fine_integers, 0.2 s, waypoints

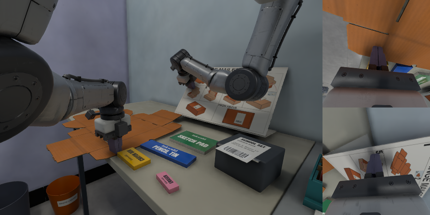R 438 -350 171, 10 -67 -74, -7 -75 66, 0. L 356 144 15, 2 -3 -100, 12 -99 3, 0. Base. Camera -85 368 260, 70 -67 -23, -69 -72 1
43848,-34976,17054,24076,-383,1536,0,35643,14376,1510,31052,1908,276,0,0,0,0

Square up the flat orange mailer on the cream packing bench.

43498,-36377,16368,23940,-231,1686,500,33631,15025,-287,31311,1932,-108,500,-3,1,0
